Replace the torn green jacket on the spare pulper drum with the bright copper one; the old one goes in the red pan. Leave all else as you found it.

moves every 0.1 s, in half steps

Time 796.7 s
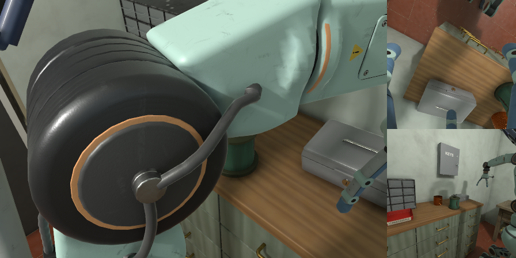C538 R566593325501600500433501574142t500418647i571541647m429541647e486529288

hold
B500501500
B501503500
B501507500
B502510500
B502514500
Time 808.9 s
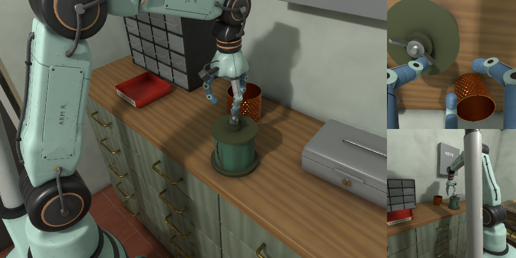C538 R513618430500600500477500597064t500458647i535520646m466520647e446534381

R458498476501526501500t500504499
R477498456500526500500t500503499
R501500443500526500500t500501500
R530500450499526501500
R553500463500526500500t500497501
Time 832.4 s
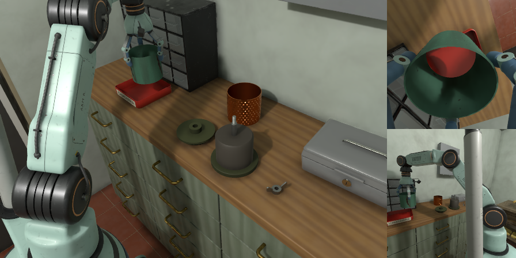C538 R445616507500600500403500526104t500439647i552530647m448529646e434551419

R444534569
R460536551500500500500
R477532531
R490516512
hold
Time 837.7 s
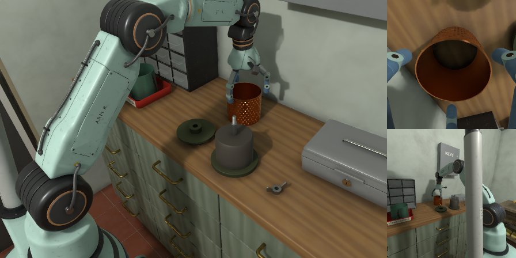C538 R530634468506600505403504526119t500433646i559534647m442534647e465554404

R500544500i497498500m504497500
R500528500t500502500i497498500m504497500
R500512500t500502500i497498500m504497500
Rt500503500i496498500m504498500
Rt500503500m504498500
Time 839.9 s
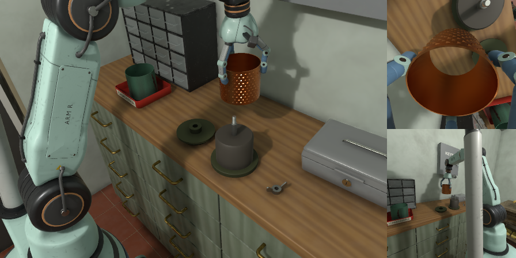C538 R522598438506600506404505526104t500440647i554531647m449529647e449536384

R478460413
R477478409
R480504415
R481528425
R488552453
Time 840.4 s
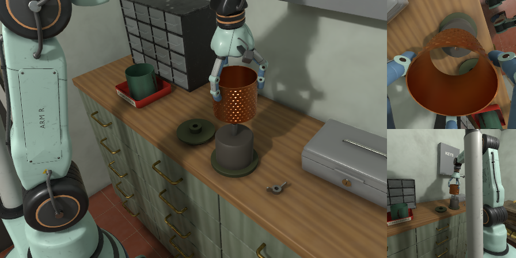C538 R517599416506600506404504526104t500440647i554531647m449529647e436529373

R495566477
R499558493
R501544499
R500524500
hold
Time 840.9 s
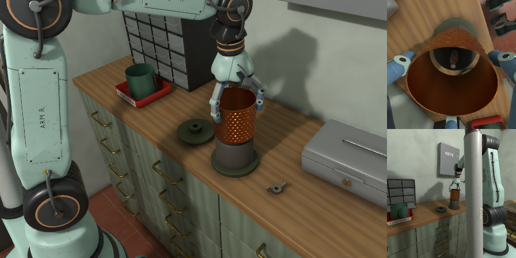C538 R516611414506600505403504526104t500440647i554531647m449529647e436529373

hold
hold
R501514501
R500530503i484493500m515490499
R499538501
R499542499
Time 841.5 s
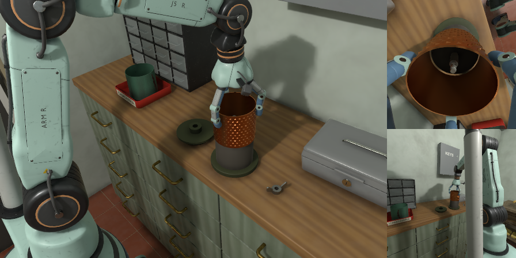C538 R516616414506600505403504526104t500440647i553531647m449529647e438530374

R500550500
R501558499
R501560499
R501554499
R500544500
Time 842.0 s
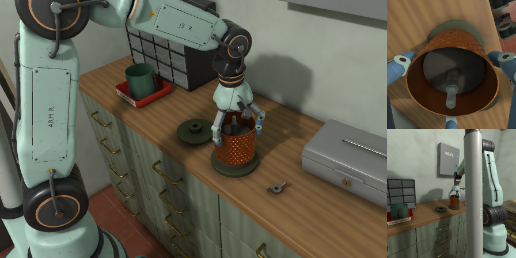C538 R517632414506600505403504526104t500440647i553531647m449529647e442532376

R500530500
R500516500
hold
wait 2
Rt500508501i490494501m512493500
R500498500t500503500i496498500m504498500
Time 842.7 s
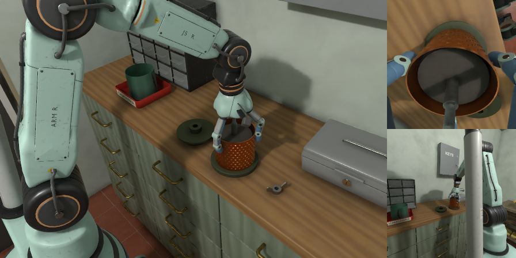C538 R517636414506600505403504526105t500440647i553531647m448529647e444532377

R500476500t500499500i501501500m499501500
R500448500t500497500i503502500m497502500
R500422500t500495500i504503500m496502500
R500410500t500491500i507504500m492505500
R500422500t500494500i504502500m494504500
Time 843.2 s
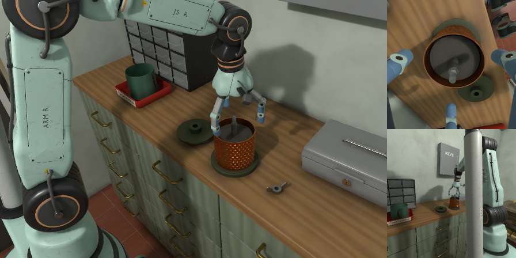C538 R516619414506600506403505526119t500432647i559535647m442532647e439530374

R500446500i502500500
R500472500
hold
hold
hold
R488492514t500506500i496497500m505498500
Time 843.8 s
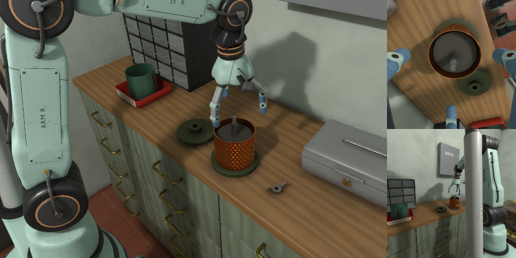C538 R516613414506600505403505526122t500431647i560535647m440534647e437530373

R474486530t500512500i491494500m510495500
R456492550499500501500i491494500m510495500
R445504564t500508500i490495500m510494500
R439508572497500503500t500504500i490495500m510494500
R436510572497500506500t500504500i490495500m510494500
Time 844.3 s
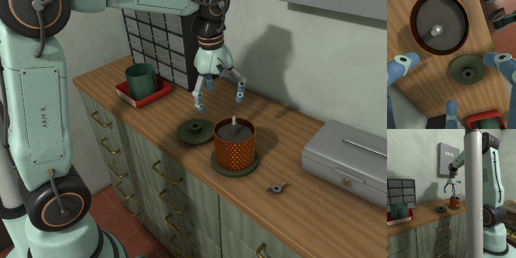C538 R504613428505600504403504526095t500443647i548527647m453527647e435529374

R437514573497500506500t500505500i490494500m510494500
R442522569498500504500t500507500i490494500m510494500
R450544558498500504500t500508500i490494500m510494500
R462568544498500504500t500509500i490494500m509495500
R480584525498500504500t500512500i495497500m505497500
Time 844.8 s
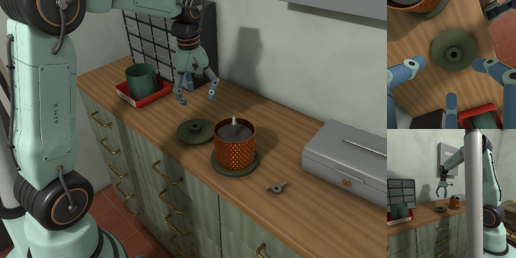C538 R490622445502600501403501526066t500453647i533519647m467519647e438531380

R493586510t500512500i496498500m504498500
R499570501499500501500t500502499i496498499m504498499
R500544500t500504499i491495498m509495498
R500524500i497498499m502499499
Rt500508499i494497498m506497498
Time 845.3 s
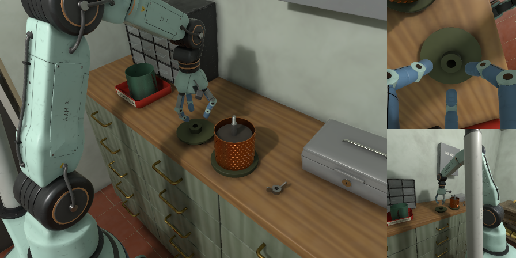C538 R489638447500600499403500526047t500463646i525515646m475514646e442534386

Rt500503501i504502501m496502501
hold
R500502500t500503501i498499502m502499502
R500520500t500505500i497498501m503498501
R501540501t500506500i496497500m504498500
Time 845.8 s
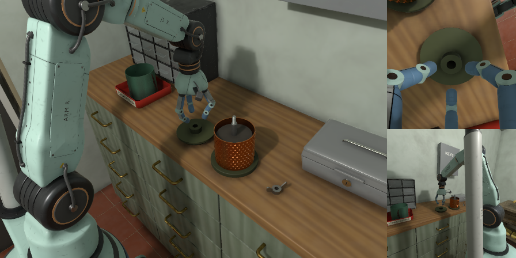C538 R489640447500600500403500526043t500469647i525515647m475514647e443534387

R503548503t500506500i495497500m505497500
R500548500t500505500i495497500m505497500
R500536500t500506500i495497500m505497500
R500522500t500506500i497499500m502499500
R501512499t500508497i489494495m510494495
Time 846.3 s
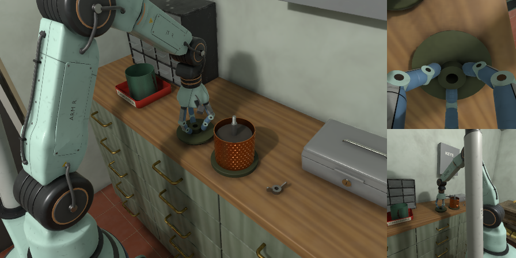C538 R489651447500600500403500526035t500475648i523513648m478513648e446537391

Rt500508496i487493494m511493494
Rt500508496i487492494m513492494
Rt500509496i486492494m513491494
Rt500510496i486491493m514491494
Rt500511496i485491493m515491493
Rt500512495i483490492m517490492
hold
Rt500513495i481489491m519489491
R501498501t500514494i480488490m520488490
R500480500
R500456500t500516493i478487488m521487489
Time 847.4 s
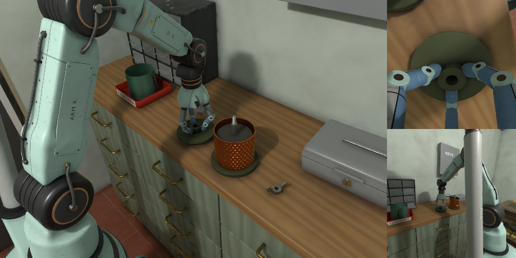C538 R489650447500600500403500526033t500476647i521512647m479513647e446537390

R500428500t500517493i477487488m522487488
R500408500t500518492i476487487m523486487
R500400500i475486486m524486487
R500400500t500519491i475486485m525485485
R501398499t500520491i474485485m526485485
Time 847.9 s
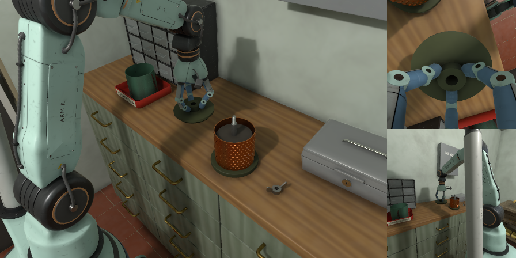C538 R489627447501600500403501526033t500476646i521512647m479513647e439532382

R506402492t500521490i473485483m527484484
R519412476i472484483m528484483
R534422460t500522489i471484482m529483482
R550452442501500501500t500523488i470483481m530483481
R563480427t500524488i470483480m531482480
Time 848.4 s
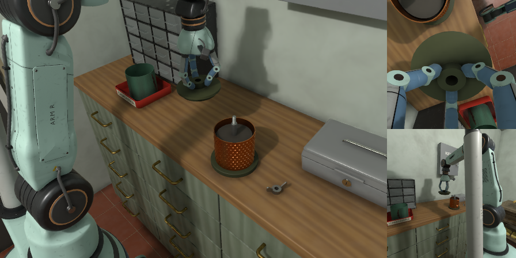C538 R496606438500600500403500526032t500476646i520512647m479513647e436530376

R569494421i469482479m532481479
R567496420t500525487i468482478m532481478
R561498425i467481477m533480477
R553502436
R538510456
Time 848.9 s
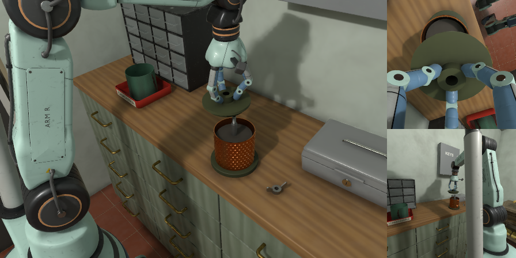C538 R513606418500600501403499526032t500476646i520512647m479513647e439530375

R523516472
R509512489
hold
hold
hold
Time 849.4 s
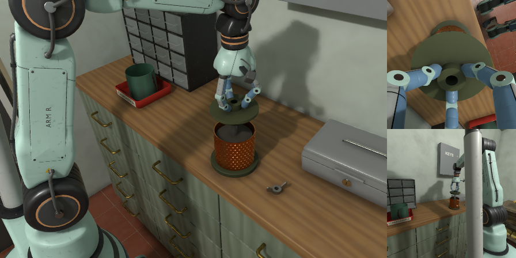C538 R516609414500600500403500526032t500476646i520512647m479513647e440531375

R500506500
R500516497
R500522497
R500524500
R499526501
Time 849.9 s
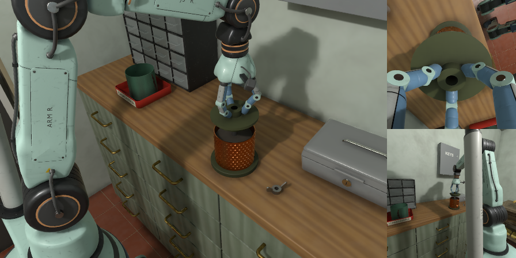C538 R516615414500600500403500526032t500476646i520512647m479513647e441531376

R500526500
R499524499500504500500
R499522499500508500500
R500520500500516500500
R500518500500522500500
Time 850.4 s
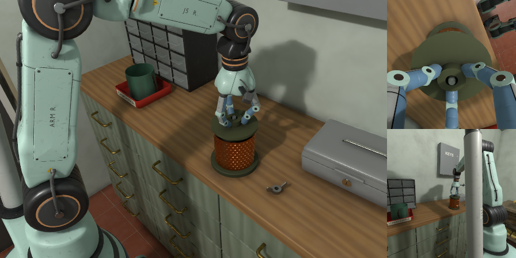C538 R516622414500600500405500532032t500476646i520512647m479513647e443532377

R500516500500522500500
R500514500500520500500
R499506499500512500500
hold
hold
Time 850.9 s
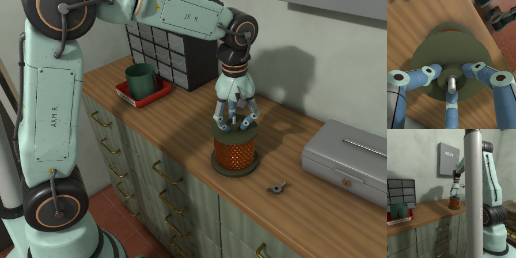C538 R516625414500600500411500545032t500476646i520512647m479513647e444532377

hold
R500502500t500514494i481490491m518489491
Rt500499500i499500500m501500500
Rt500498500i502501500m498501500
R500498500t500496500i503502500m497502500
R500478500t500493500i507504500m495503500
R500454500t500493500i507504500m495503500
R503438494t500496500i504502500m496502500
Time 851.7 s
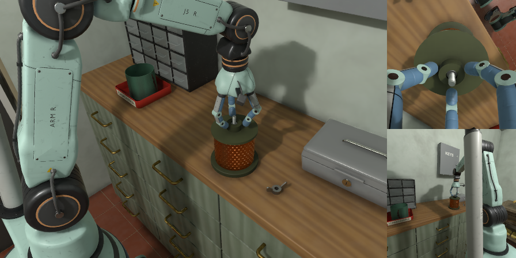C538 R516620414500600500411500545046t500469647i527516647m474516647e442532376

R510436485m499500499
R532458461500498500500t500501500
R551484438500496500500
R561504425500494500500
R563514421500494500500
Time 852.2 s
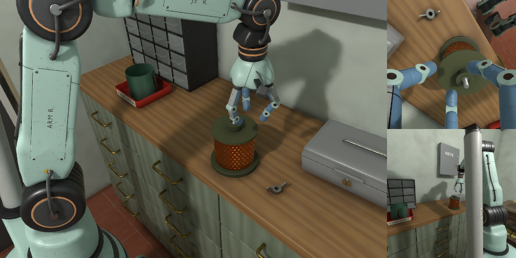C538 R526612401500600500409500542048t500468646i528516647m473516646e445532375

R561524422499496499500
R558538428499496499500
R544564445499496499500
R528586465
R513596482
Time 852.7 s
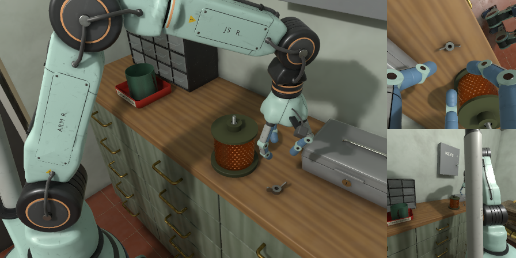C538 R539626384500600500408500539048t500468646i528516647m473516646e457537374

R506596492
R501576499
R499550501
R499524501
R500508500
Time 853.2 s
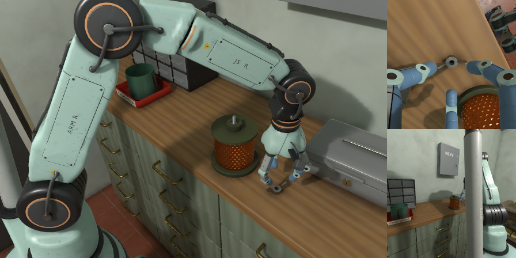C538 R540643383500600500408500539048t500468646i528516647m473516646e463540374

hold
hold
R499520501500488500500t500505500i494497499m503498500
R499542501500478500500
R500550500500480500500t500505500
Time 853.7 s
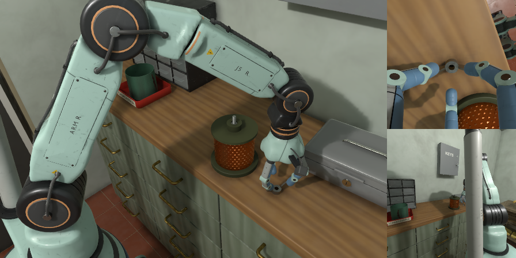C538 R540649384500600500405500530040t500472646i524514647m475514646e465541375

R500548500500488500500t500505500i496497500m503498501
R500536500500494500500t500505500i496497500m503498500
R500522500t500505500m504498500
R499510499t500505500i496498500m505498500
Rt500505500i496498500m504498500
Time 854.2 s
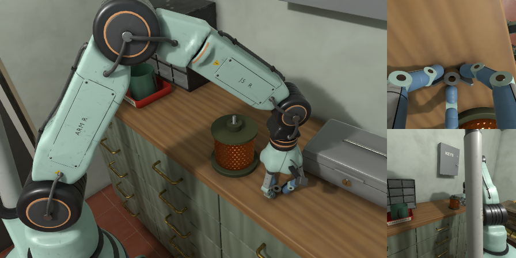C538 R540656383500600500403500526028t500479646i519511647m480512647e469544376

Rt500505500i496498500m504498500
Rt500505500i496498500m504497500
Rt500505500i496498500m504497500
Rt500500499i498499500m504497500
Rt500503498i496498498m504498498
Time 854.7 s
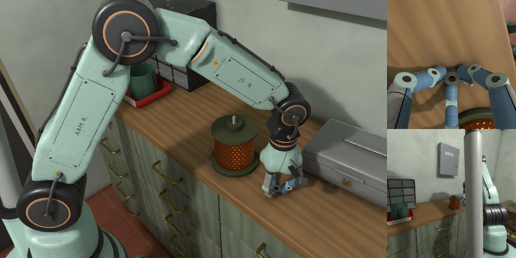C538 R540656383500600500403500526021t500483647i516509647m483510647e469544376

R500498500t500506497i492495496m508496496
R500482500t500508497i490495495m509495495
R501462501t500506497i493496496m507496496
R500440500t500505498
R500424500
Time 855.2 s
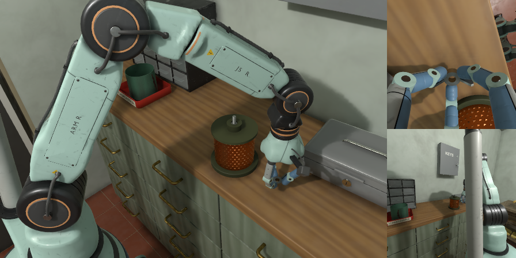C538 R540646383500600500403500526019t500484646i515509646m484509646e465541375

R500412500t500506498i492495496m507496497
R500404500t500507497i491494495m508495496
R500398503t500508496i489494494m510495495
R496402507
R485404517i490494495
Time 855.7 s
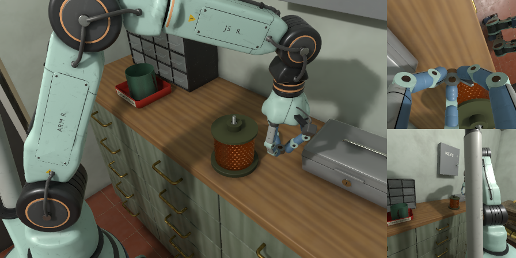C538 R539620385500600500403500526018t500484646i515509646m484509646e456536373

R474414530
R459438553
R447468569
R441488578
R440496576
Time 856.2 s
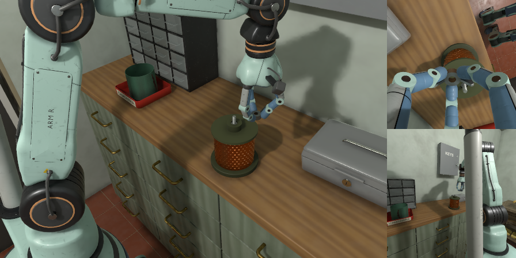C538 R526608401500600499403501526018t500484646i515508646m484509646e445532374

R443502571
R450504564
R466512546
R480518525
R491514511
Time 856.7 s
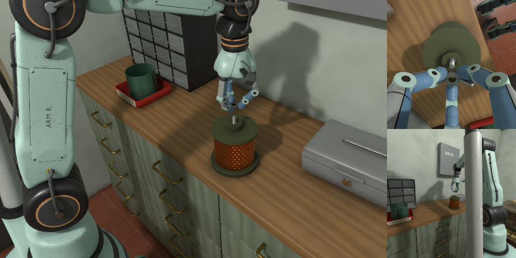C538 R516611414500600500403500526018t500484646i515508646m484509646e440531375

hold
hold
hold
R501510499
R502522496
R502524496
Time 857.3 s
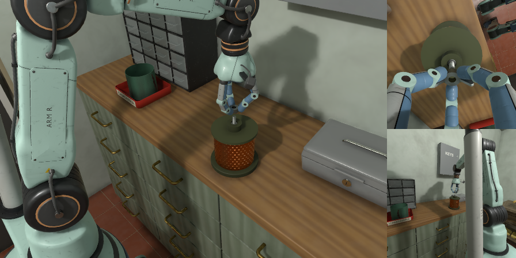C538 R516613414500600500403500526018t500484646i515508646m484509646e441531375

R501520499
R500520500
R500518500
R500510500i489494495m509494496
R500504500
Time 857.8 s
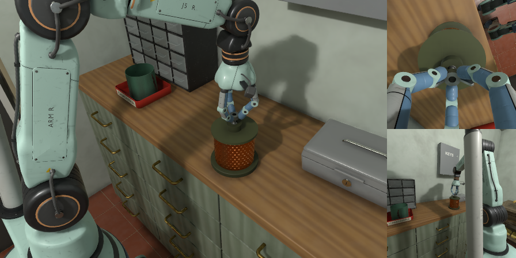C538 R517618414500600500403500526018t500484646i515508646m484509646e442531376

hold
hold
R500506500
R500512500
R500510500
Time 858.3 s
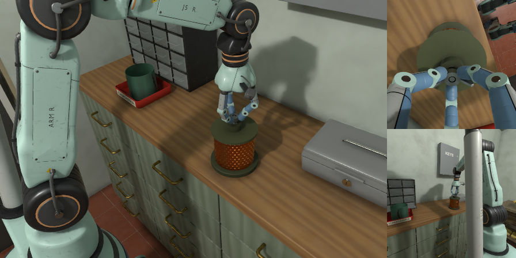C538 R517620414500600500403500526018t500484646i515509646m484509646e442531376

R500506500500502500500
R500502500500512500500
R500500500500524500500
R500500500500546500500
R500500500500568500500
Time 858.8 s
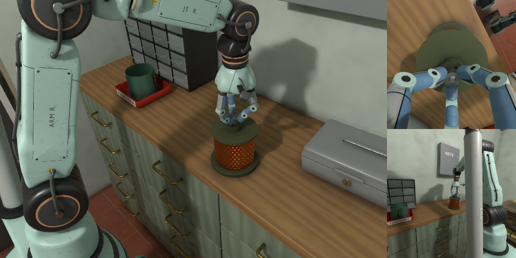C538 R516620414500600500410500544018t500484646i515508646m484509646e442532376

R500500500499590501500
R499500501499606501500
R500502503497616500500
R500500503499616499500
R500500503500618500500
